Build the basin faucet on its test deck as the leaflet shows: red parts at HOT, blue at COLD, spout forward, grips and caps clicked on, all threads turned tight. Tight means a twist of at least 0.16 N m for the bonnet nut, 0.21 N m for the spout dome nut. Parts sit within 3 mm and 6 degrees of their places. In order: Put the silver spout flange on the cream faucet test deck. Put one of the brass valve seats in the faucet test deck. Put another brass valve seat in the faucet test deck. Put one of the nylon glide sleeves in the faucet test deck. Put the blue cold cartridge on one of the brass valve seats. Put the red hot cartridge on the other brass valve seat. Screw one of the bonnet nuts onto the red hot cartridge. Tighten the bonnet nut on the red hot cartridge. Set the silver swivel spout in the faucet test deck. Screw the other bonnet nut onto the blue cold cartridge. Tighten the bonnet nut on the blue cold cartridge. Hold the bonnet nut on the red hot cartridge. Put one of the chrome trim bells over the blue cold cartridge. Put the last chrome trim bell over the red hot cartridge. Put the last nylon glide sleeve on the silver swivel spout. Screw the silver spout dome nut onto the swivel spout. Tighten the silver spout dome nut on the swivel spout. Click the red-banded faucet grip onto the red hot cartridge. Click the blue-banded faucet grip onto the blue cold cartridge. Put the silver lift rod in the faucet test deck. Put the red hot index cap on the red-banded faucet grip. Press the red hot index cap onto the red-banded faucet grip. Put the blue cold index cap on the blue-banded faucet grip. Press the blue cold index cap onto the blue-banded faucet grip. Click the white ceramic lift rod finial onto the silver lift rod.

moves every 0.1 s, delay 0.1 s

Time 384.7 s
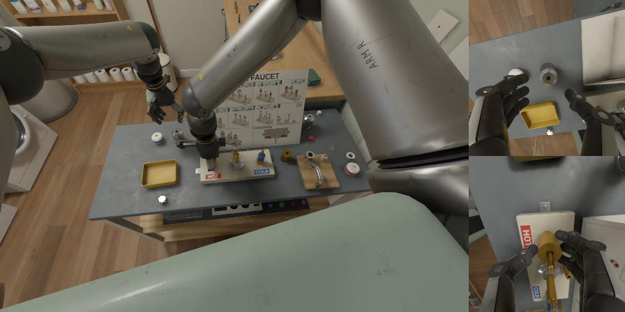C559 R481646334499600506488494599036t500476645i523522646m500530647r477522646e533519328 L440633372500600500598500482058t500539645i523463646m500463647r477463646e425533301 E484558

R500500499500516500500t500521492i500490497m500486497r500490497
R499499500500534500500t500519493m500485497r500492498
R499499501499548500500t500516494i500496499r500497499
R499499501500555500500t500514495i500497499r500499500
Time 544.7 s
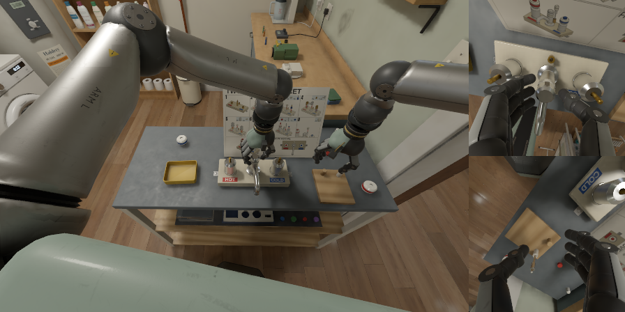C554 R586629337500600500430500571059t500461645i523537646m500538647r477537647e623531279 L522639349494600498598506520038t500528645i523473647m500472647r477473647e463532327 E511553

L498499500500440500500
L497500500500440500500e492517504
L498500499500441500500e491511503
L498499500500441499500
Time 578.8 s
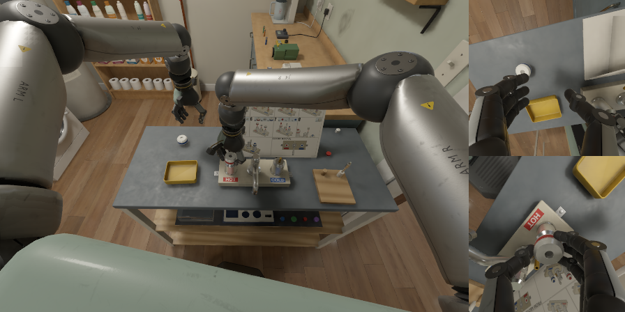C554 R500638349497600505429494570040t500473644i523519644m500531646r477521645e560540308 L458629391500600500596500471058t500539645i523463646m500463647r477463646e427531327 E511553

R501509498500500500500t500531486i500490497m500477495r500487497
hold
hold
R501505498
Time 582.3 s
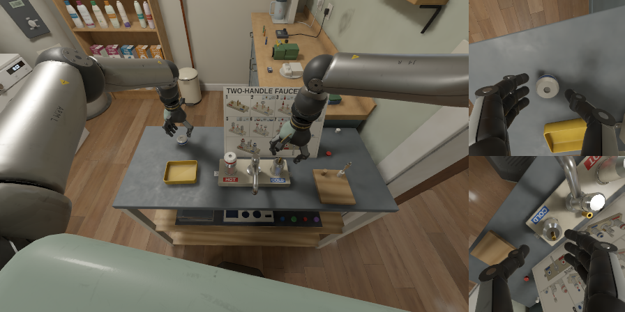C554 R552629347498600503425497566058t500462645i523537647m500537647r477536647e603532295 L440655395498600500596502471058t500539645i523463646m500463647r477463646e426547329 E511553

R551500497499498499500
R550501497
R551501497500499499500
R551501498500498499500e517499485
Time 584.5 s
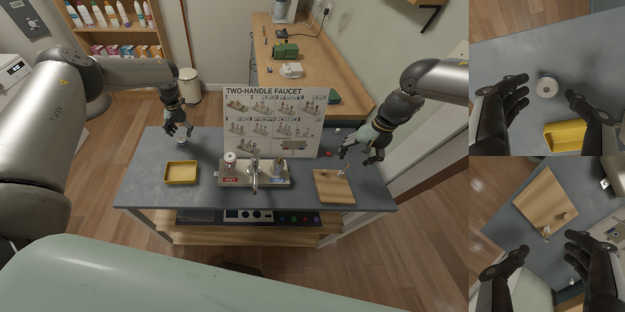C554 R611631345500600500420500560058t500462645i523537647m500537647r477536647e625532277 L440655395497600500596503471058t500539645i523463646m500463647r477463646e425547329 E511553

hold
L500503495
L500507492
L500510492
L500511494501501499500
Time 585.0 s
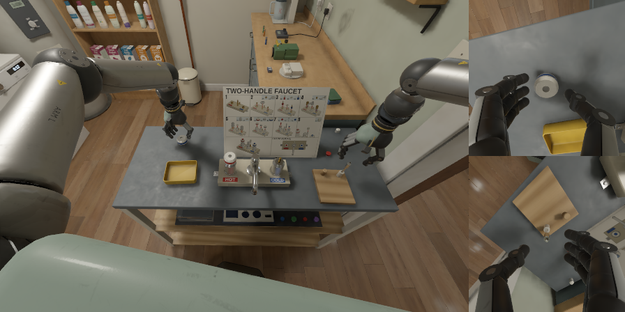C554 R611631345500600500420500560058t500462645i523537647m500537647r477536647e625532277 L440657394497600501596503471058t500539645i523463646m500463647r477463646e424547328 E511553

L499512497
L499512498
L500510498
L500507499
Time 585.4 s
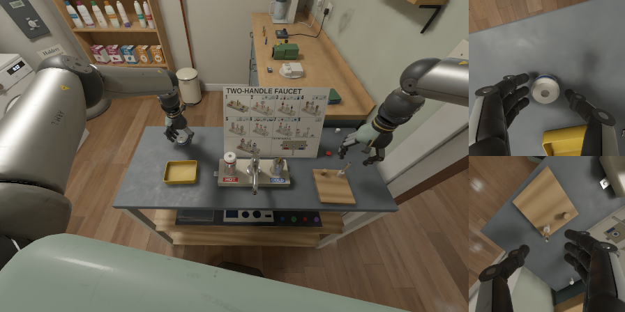C554 R611631345500600500420500560058t500462645i523537647m500537647r477536647e625532277 L440662393498600501595502470058t500539645i523463646m500463647r477463646e423550328 E511553

hold
hold
Lt500498500i500502500m500502500r500502500
L500499498t500495500i500505500m500505500r500505500
Lt500491500i500508500m500509500r500509500
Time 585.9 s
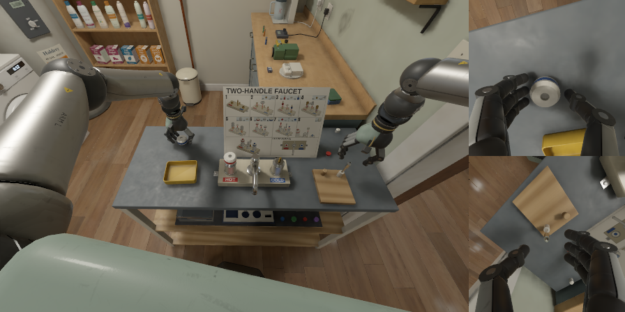C554 R611631345500600500420500560058t500462645i523537647m500537647r477536647e625532277 L440664393498600501595502470058t500538645i523463646m500463647r477463646e424552328 E511553

Lt500489500i500511500m500511500r500511500
Lt500492500i500507500m500501500r500507500
Lt500494498i500501499m500502499r500501499
Lt500483494i500505498m500509497r500505498
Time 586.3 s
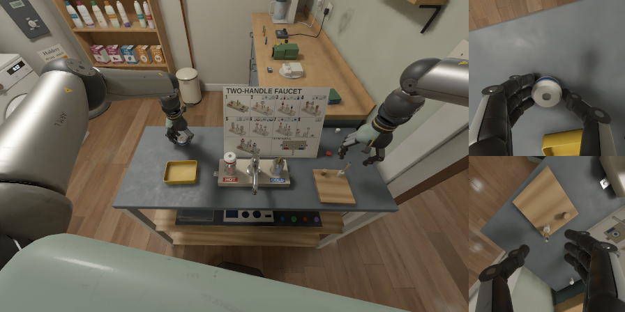C554 R611631345500600500420500560058t500462645i523537647m500537647r477536647e625532277 L440664393498600501595502470044t500531645i523472646m500469647r477473647e424552328 E511553

Lt500473489i500511496m500518495r500511496
Li500511497m500519495
Lt500474490i500514497m500527493r500512497
Li500514497m500528493r500510498
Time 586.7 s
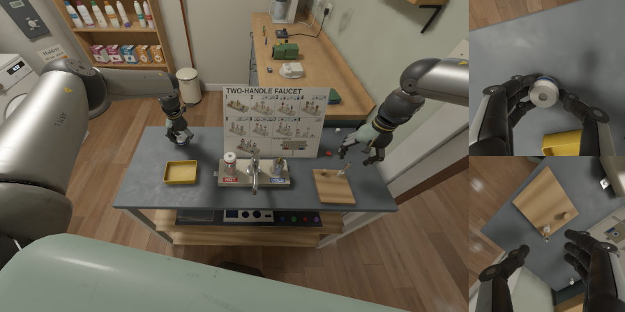C554 R611631345500600500420500560058t500462645i523537647m500537647r477536647e625531277 L440664393498600501595502470041t500525643i523475645m500466647r477478644e424552328 E511553

hold
hold
L502492498500502500500
L506484496500504500500
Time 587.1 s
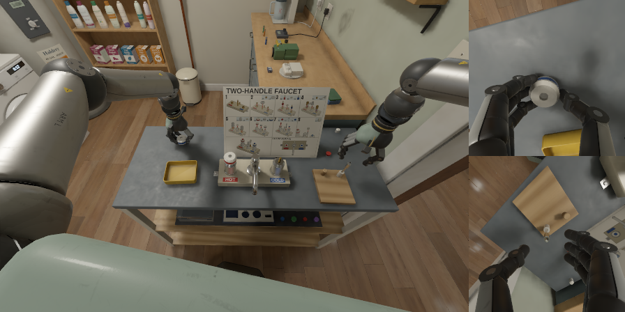C554 R611631345500600500420500560058t500462645i523537647m500537647r477536647e625531277 L440664393498600501595502470041t500526643i523477645m500467647r477480645e424552328 E511553

L515478492500505500500
L523474487500506501500
L530471484500507501500
L535470483500508500500
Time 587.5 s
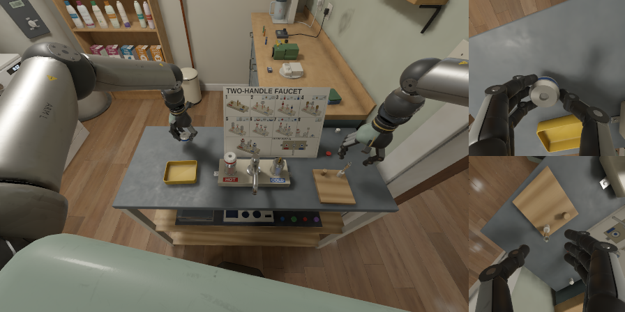C554 R611631345500600500420500560058t500462645i523537647m500537647r477536647e625531277 L448654389498600502593503462041t500526643i523477645m500467647r477480645e423545328 E511553

L537471481499508500500
L537472481499509500500
L539474481500509500500
L540476480500509500500
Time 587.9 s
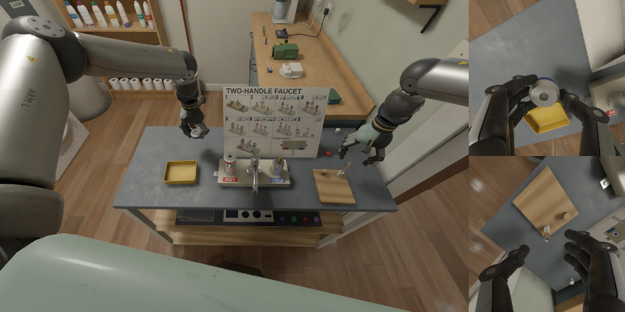C554 R611631345500600500420500560058t500462645i523537647m500537647r477536647e625531277 L464642382498600502587503451041t500526643i523477645m500467647r477480645e424535327 E511553

L540478479500510500500
L541480478499510500500
L541482478499510500500
L542484478500510500500
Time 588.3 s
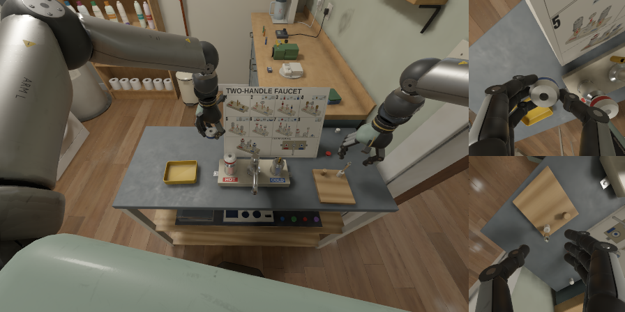C554 R611631345500600500420500560058t500462645i523537647m500537647r477536647e625532277 L482633373498600502579503438041t500526643i523477645m500467647r477480645e431529327 E511553

L542487478500510500500
L544489477500510499500
L544492476499510499500
L543494476499510500500
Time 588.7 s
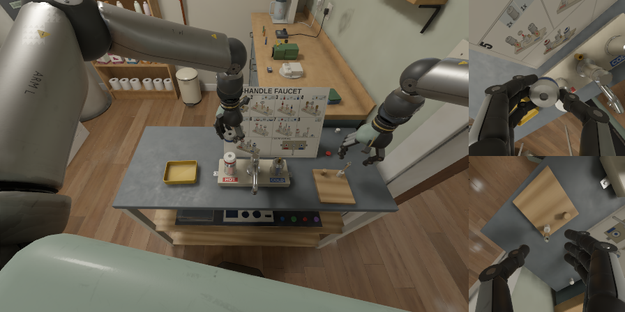C554 R611631345500600500420500560058t500462645i523537647m500537647r477536647e625532277 L500628364499600502569502427041t500526643i523477645m500467647r477480645e441525327 E511553

L543496476500509500500
L543498476500509500500
L543499476500509499500
L542499476500508499500
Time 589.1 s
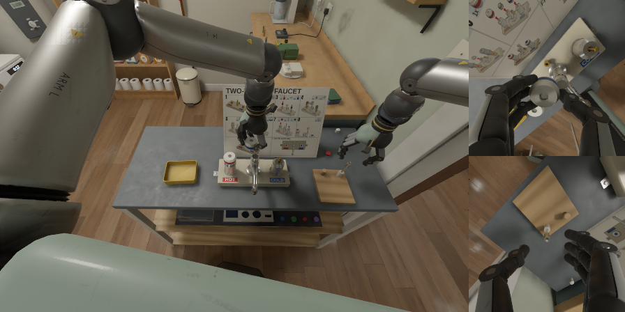C554 R611631345500600500420500560058t500462645i523537647m500537647r477536647e625532277 L519627354499600502558502418041t500526643i523477645m500467647r477480645e455524326 E511553

L538500478500508500500
L534502480500508500500
L527504484500507499500
L520505488501506499500
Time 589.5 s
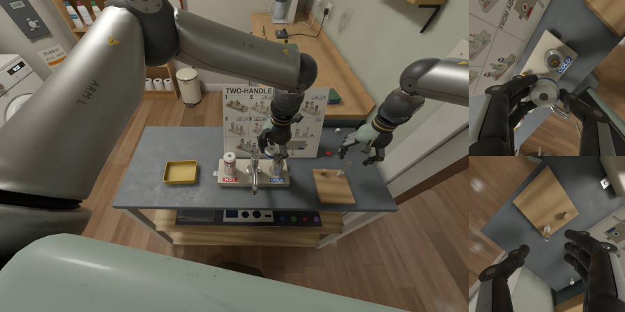C554 R611631345500600500420500560058t500462645i523537647m500537647r477536647e624532277 L536628346499600502547502412041t500526643i523477645m500467647r477480645e469525324 E511553

L511505493501504500500
L505506496500503500500
hold
hold
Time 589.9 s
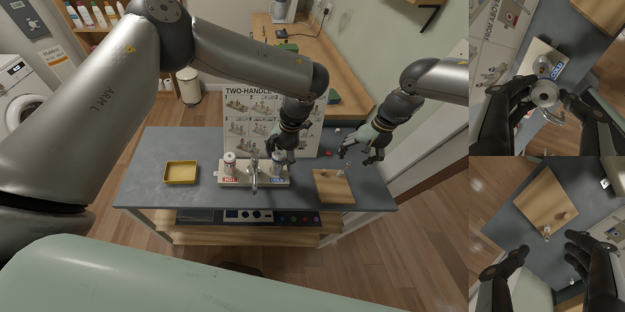C554 R610631346500600500420500560058t500462645i523537647m500537647r477536647e624531278 L541631343499600502542502409041t500526643i523477645m500467647r477480645e475527322 E511553

hold
L499499498
Rr500501500
Rt500495501i500509501m500505501r500509501 L499499499
Rt500483503i500528500m500517502r500528501
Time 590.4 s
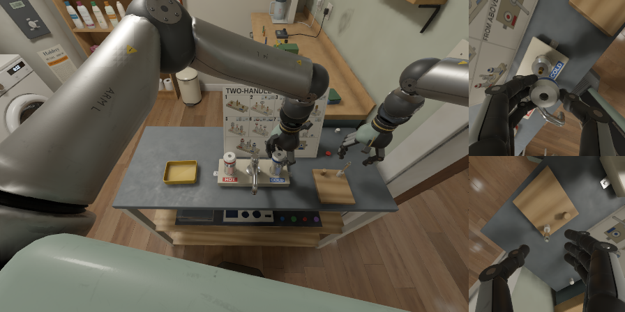C554 R611631345500600500420500560058t500462645i523537647m500537647r477537647e624531277 L541631343499600502542502409041t500526643i523477645m500467647r477480645e475528322 E511553

Rt500473502i500553490m500529501r500553490
Rt500470500i500549488m500531499r500549487
Rt500478498i500535486m500522497r500534486
Ri500518488r500520488
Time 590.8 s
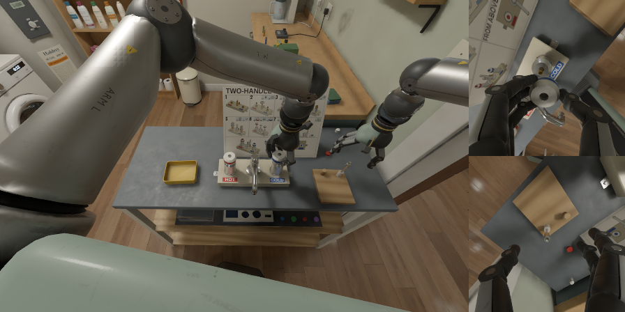C554 R611631345500600500420500560105t500440648i523583642m500563649r477582642e624532277 L541631343499600502542502409041t500526643i523477645m500467647r477480645e475528322 E511553

Rt500492498i500507494r500511492
Rt500494498
Rt500499499i500506495m500498500 Lt500474491i500513496
Rt500505499m500494500 L500499501
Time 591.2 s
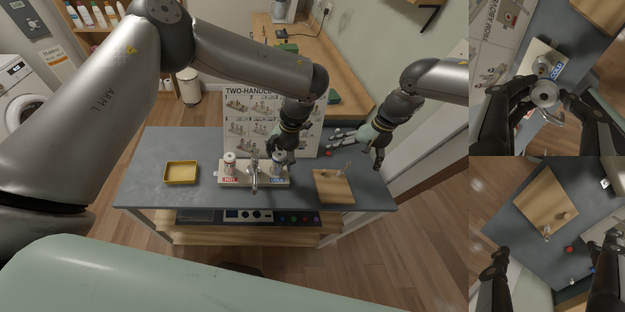C554 R611631345500600500420500560126t500426646i523596635m500573646r477601630e624531277 L541631343499600502542502409041t500526643i523477645m500467647r477480645e475528322 E511553

Rt500508499m500491500r500501499 L501499502
Rt500510499m500490500 L502499503501500500500
Rt500510500m500490500 L502499503
Rt500509500m500490500 L502499503501500499500t500475491i500511496m500525493r500506498
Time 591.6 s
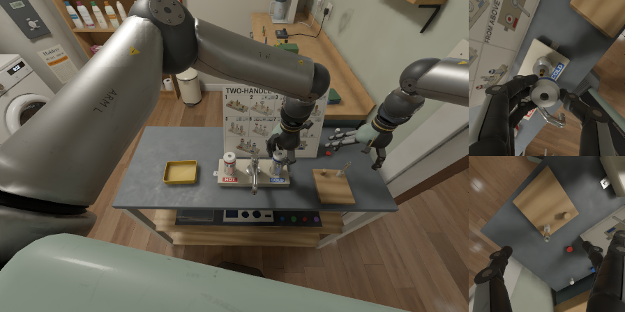C554 R611631345500600500420500560113t500433645i523602630m500564647r477602629e624531277 L542631344499600503542503409041t500527644i523477645m500468647r477481645e477528322 E511553

Rt500507500m500489500 L502499503501500499500
Rt500506500m500488500 L502499504t500476491m500524493
Rt500506500m500488500 L502499503501500500500t500477492
Rt500507500m500489500 L502500503
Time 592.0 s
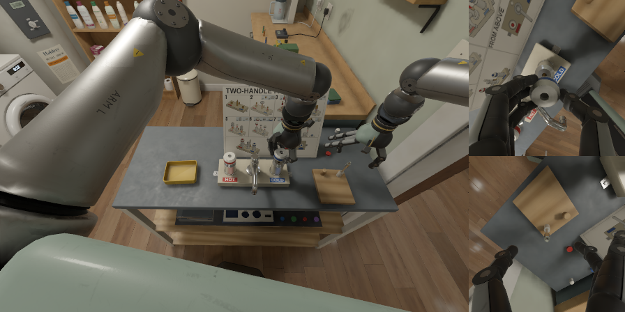C554 R611631345500600500420500560092t500442645i523602629m500552647r477603629e624531277 L543631346500600504542503409041t500527644i523477645m500468647r477480645e478528322 E511553

Rt500508500m500489500 L502501502502500500500i500510497
Rt500508500m500488500 L500502501
Rt500509500m500488500 L499503500
Rt500509500m500488500 L498504500501500499500
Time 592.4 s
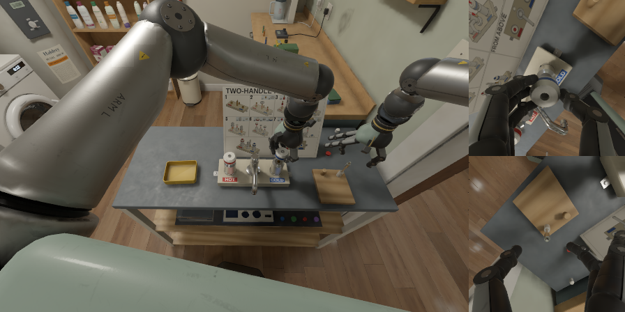C554 R610631345500600500420500560071t500450646i523602629m500538647r477603629e624531277 L544632348500600506542505409041t500527644i523478645m500468647r477481645e479529321 E511553

Rt500509500m500488500 L499504499
Rt500509500m500488500 L499504499
Rt500509500m500495500 L499505499501500500500
Rt500510500m500495500 L499505499
